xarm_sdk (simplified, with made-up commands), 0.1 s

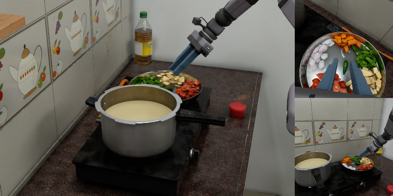R 580 -228 223, 60 31 -74, 50 -87 4, 32. Camera 231 1399 940, 24 -86 -45, -96 -27 1
arm.set_servo_cartesian([579.6, -227.6, 222.7, 176.6, -42.5, 32.2])
arm.set_gripper_position(210)

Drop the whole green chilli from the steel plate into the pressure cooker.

arm.set_servo_cartesian([587.0, -233.1, 205.7, 179.4, -42.7, 27.8])
